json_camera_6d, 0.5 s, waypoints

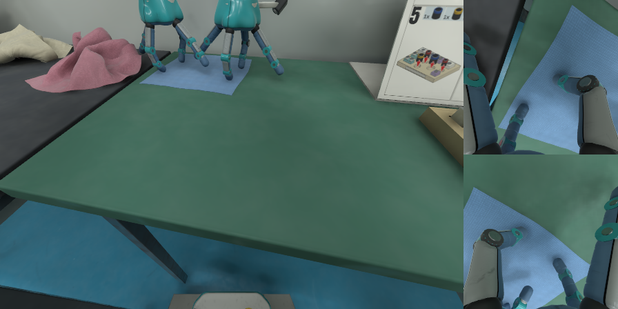R 9 -190 392, -2 69 72, -40 66 -64, 53, tips 0 -32 124, 96 0 109, 0 34 124, -96 0 109. L -140 -220 421, 1 69 72, 49 -63 60, 50, tips 0 30 123, 96 0 109, 0 -33 123, -96 0 109. Base. Head 0 46. Camera 942, 0 -70 -72
{"right": {"position": [0.009, -0.190, 0.392], "rotation": [0.916, 0.304, -0.262, -0.400, 0.657, -0.639], "gripper": 0.053, "thumb": [0.000, -0.032, 0.124], "index": [0.096, 0.000, 0.109], "middle": [0.000, 0.034, 0.124], "ring": [-0.096, 0.000, 0.109]}, "left": {"position": [-0.140, -0.220, 0.421], "rotation": [-0.872, -0.344, 0.348, 0.489, -0.633, 0.600], "gripper": 0.050, "thumb": [0.000, 0.030, 0.123], "index": [0.096, 0.000, 0.109], "middle": [0.000, -0.033, 0.123], "ring": [-0.096, 0.000, 0.109]}, "base": [0.000, 0.000, 0.000], "head": [0.000, 0.801]}

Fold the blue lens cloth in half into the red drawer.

{"right": {"position": [0.010, -0.188, 0.395], "rotation": [0.915, 0.303, -0.264, -0.402, 0.659, -0.636], "gripper": 0.000, "thumb": [0.000, 0.001, 0.110], "index": [0.090, 0.000, 0.114], "middle": [0.000, -0.008, 0.102], "ring": [-0.090, 0.000, 0.113]}, "left": {"position": [-0.140, -0.220, 0.423], "rotation": [-0.873, -0.340, 0.349, 0.487, -0.636, 0.598], "gripper": 0.022, "thumb": [0.000, 0.015, 0.120], "index": [0.095, 0.000, 0.109], "middle": [0.000, -0.017, 0.119], "ring": [-0.095, 0.000, 0.110]}, "base": [0.000, 0.000, 0.000], "head": [-0.002, 0.801]}
